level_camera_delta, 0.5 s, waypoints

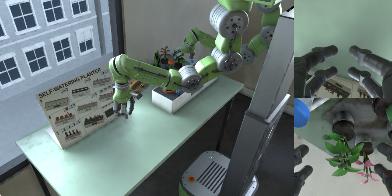R 239 787 1489, -16 82 55, -96 0 -29, 100, tips 18 -58 147, 18 58 147, -18 58 147, -18 -58 147. L -105 743 847, 0 100 0, -45 0 -89, 16, tips 19 16 147, 18 -16 146, -18 -16 147, -18 16 146. Base. Camera 1744, 0 61 79, 100 0 0

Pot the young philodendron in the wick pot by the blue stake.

R482583555500499501501t500500500i500499500m500500500r500500500 L500500500500500500501t500500499i500500500m500500500r500500500 B500500500
